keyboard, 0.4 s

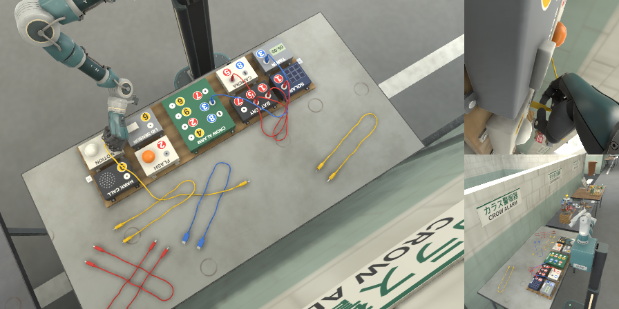R -456 1127 302, -68 41 -61, 66 -2 -75, 0, tips 16 35 106, 19 55 109, 6 45 63, -10 43 56, -22 42 51. Base. Camera 1187, 0 97 24, 100 0 0

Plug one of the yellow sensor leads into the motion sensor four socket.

> f5 w1
